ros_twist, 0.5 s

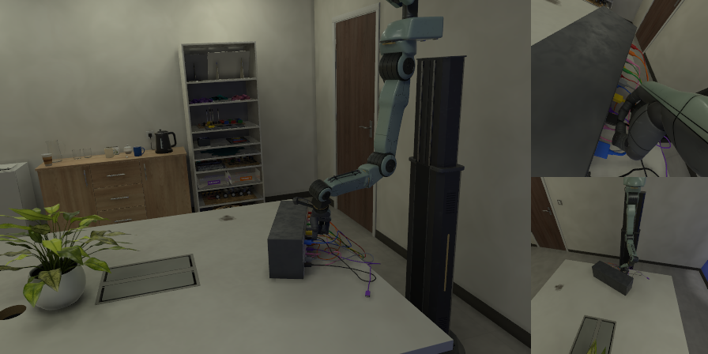R 468 67 858, 18 14 -97, -47 -86 -21, 0, tips 21 47 128, 26 65 131, 8 52 82, -13 48 73. Base. Camera 927 1598 1574, -16 -95 -26, -98 18 -5

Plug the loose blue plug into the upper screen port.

twist: {linear: {x: 0.021, y: 0.004, z: 0.004}, angular: {x: 0.01, y: 0.02, z: -0.02}}
gripper: {position: 0.000}
thumb: {thumb_x: 0.004, thumb_y: 0.026, thumb_z: -0.019}
index: {index_x: 0.006, index_y: -0.023, index_z: -0.022}
middle: {middle_x: 0.000, middle_y: 0.001, middle_z: -0.007}
ring: {ring_x: 0.000, ring_y: 0.003, ring_z: -0.008}
cmd_vel: {linear: {x: 0.000, y: 0.000}, angular: {z: 0.000}}
